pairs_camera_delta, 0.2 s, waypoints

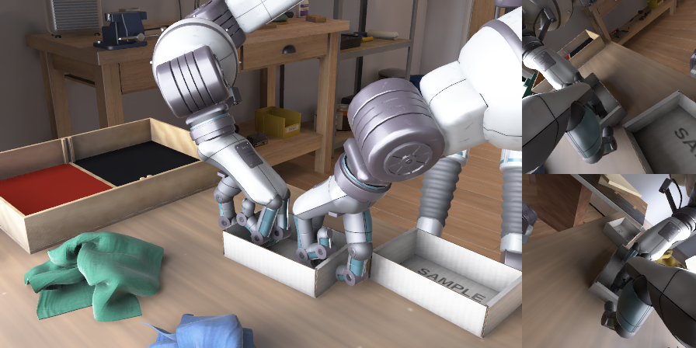R -19 103 793, -14 89 44, 81 35 -46, 1, tips 24 42 133, 28 68 134, 9 58 77. L 97 141 706, 7 96 29, 63 18 -75, 0, tips 25 -43 133, 28 -67 133, 9 -58 78. Camera 401, 0 -93 -38

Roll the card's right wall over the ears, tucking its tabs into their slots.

R: position x=-3 y=+9 z=+5 rotation rx=+0.1 ry=+0.7 rz=-0.6 grip=-1 thumb thumb_x=+0 thumb_y=+6 thumb_z=-2 index index_x=+0 index_y=+1 index_z=+0 middle middle_x=+0 middle_y=-3 middle_z=+4 | L: position x=+1 y=+9 z=+2 rotation rx=+0.4 ry=-0.1 rz=+0.0 thumb thumb_x=+1 thumb_y=-18 thumb_z=-10 index index_x=+2 index_y=+10 index_z=-6 middle middle_x=+0 middle_y=+2 middle_z=+1
